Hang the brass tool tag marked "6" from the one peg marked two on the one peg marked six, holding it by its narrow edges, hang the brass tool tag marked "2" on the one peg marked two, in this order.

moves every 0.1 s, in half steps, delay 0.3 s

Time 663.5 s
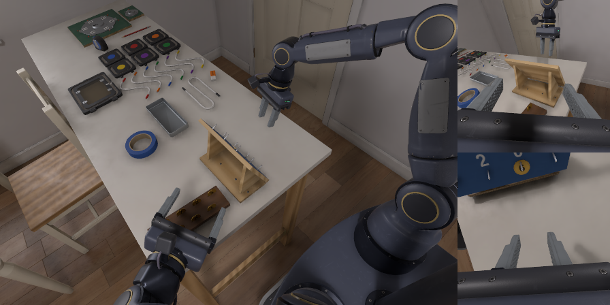C553 R514659400475596488452498587042e593574369 L472625314529525593589528465094e507560231

R578478545492524514500 L500524511493520534496
R573480542492522514500 L499522510493518534500
R565482538495520512500 L499522510493518534496
R549486526498514509500 L498522509493520534500
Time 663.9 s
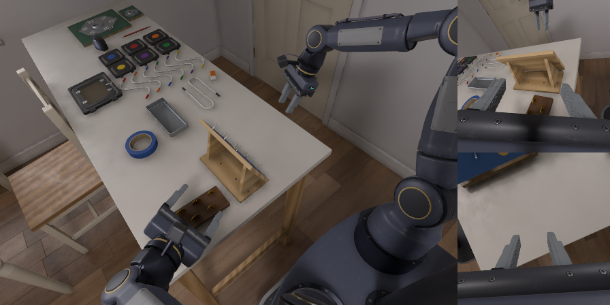C553 R532654411461592490470498595042e606572365 L472630316535539585572548449086e503560232

R532490516499510507500 L499524510493520534496
R514494508 L499524510493520534500
L498522509492520536496
L495522509493520534500
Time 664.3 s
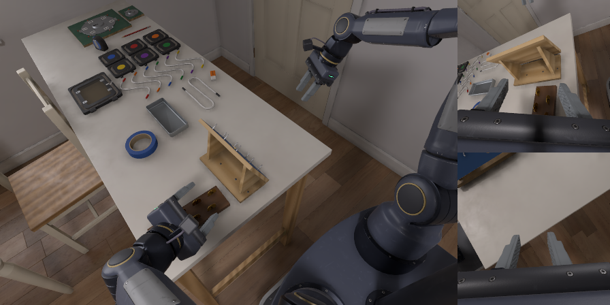C553 R545651419452587492484500599042e613571362 L471635319535551578551560438078e500560233

R500500497 L496522510493520534496
L498522509493520534500
L498522509493520534496
L496522510493518534500
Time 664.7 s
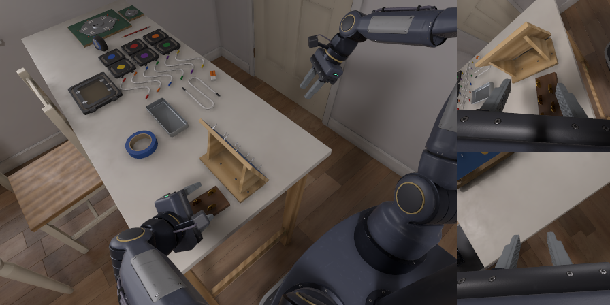C553 R547650420450586493486500599042e614571362 L470640321532564570525565429070e499560234

L496522510493520534496
R501498499 L495522509493520534500
L493522510493520534496
L493522510493520534500
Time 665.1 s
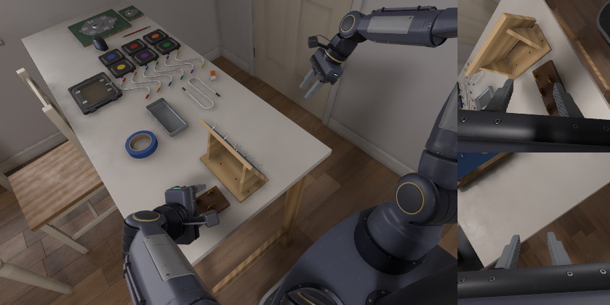C553 R547650420450587493486500599042e614571361 L469645324524574562499564424062e497561235

L493522510493520534497
L493524510494520536500
L492524512494520536497
L492524512493520534500
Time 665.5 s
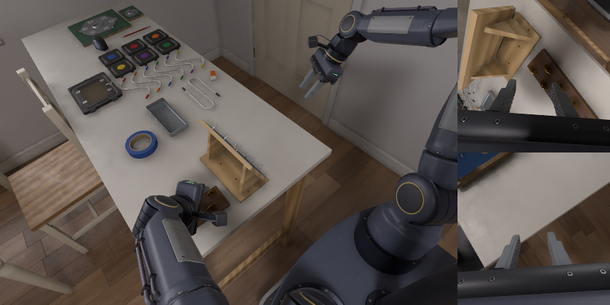C553 R547650420450587493486500599042e614571361 L468650326514582555473557422054e494561236

L489524512493518534497
L489526512492520536500
L489524512493520534500
L489526512493520534500
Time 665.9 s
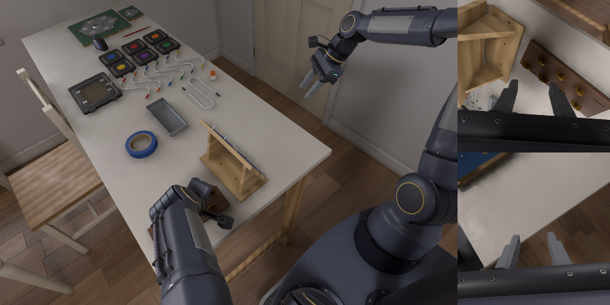C553 R547650420450587493486500599042e614571361 L466655329501587550449543426048e491561239

L488530513494520536497
L486530515494520536500
L486530515493518534500
L489524512494514527500
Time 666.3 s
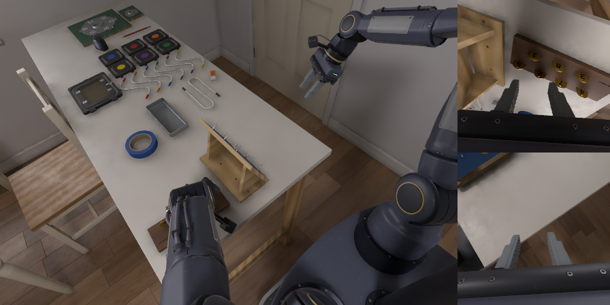C553 R547650420450587493486500599042e614571361 L464661332486588546430524433045e488562244

L491518510497512521500
L494510503
hold
hold
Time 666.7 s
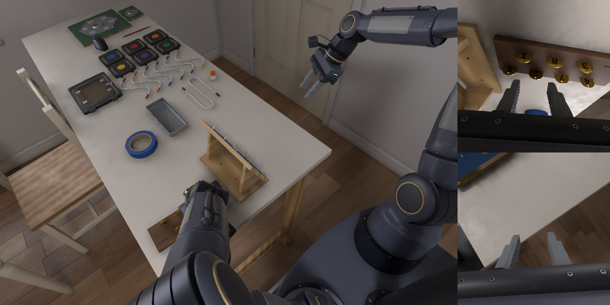C553 R547650420450587493486500599042e614571361 L462666335473585545420506441042e485562253

hold
hold
hold
R500498497 L500496497
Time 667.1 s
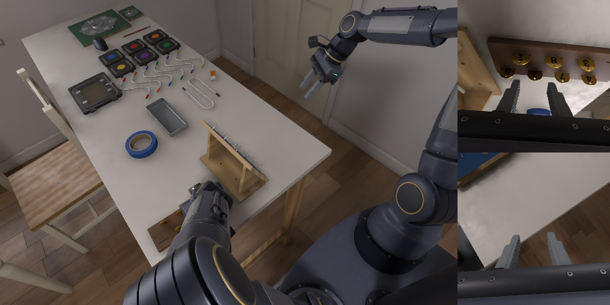C553 R547650420450587493486500599042e614571361 L461668336470584545417500444042e485562256

hold
L500498497
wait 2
L496508502
L493516507
L489526512
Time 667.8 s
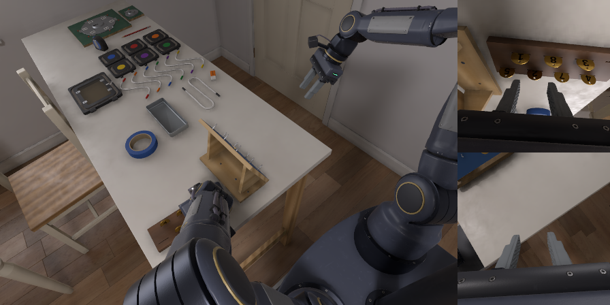C553 R547650420450587493486500599042e614571361 L461668336470584545417500444042e485562255

L488532513
L489532512
L492526512
R500498497 L496520507
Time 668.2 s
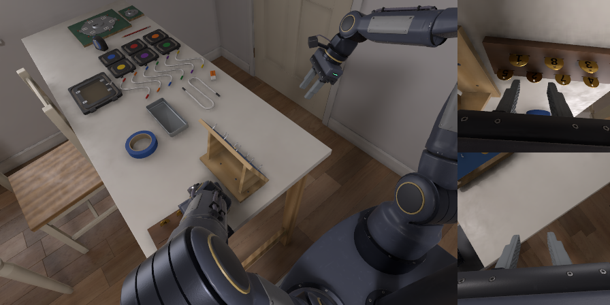C553 R547650420450587493486500599042e614571361 L459671337470584545417500444042e484563260

L496516504
hold
L500502500
hold
